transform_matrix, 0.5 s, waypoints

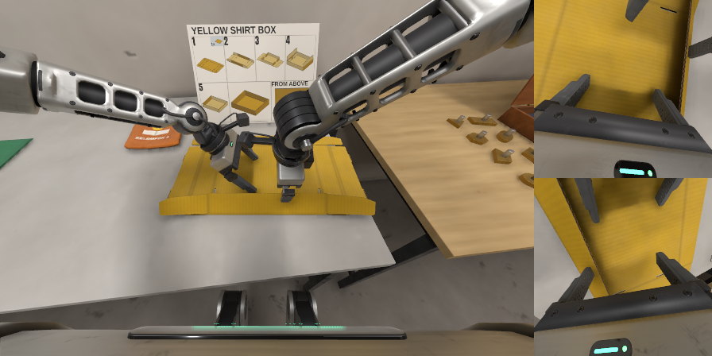R 395 -43 59, 32 0 -95, 95 0 32, 110. L 442 42 18, 0 -59 -81, -100 1 0, 110. Base. Head 0 52. Camera 114 0 401, 62 0 -78, 0 -100 0
right matrix: -0.001 0.949 0.316 0.395 1.000 0.001 0.002 -0.043 0.001 0.316 -0.949 0.059; gripper: 0.110
left matrix: -0.006 -1.000 -0.003 0.442 -0.807 0.007 -0.590 0.042 0.590 -0.001 -0.807 0.018; gripper: 0.110
base: 0.000 0.000 0.000
head: 0.001 0.899

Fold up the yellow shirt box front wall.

right matrix: 0.005 0.967 0.254 0.362 1.000 -0.005 -0.002 -0.044 -0.001 0.254 -0.967 0.070
left matrix: -0.014 -1.000 -0.010 0.438 -0.818 0.017 -0.575 0.042 0.575 0.000 -0.818 0.002
head: 0.003 0.898
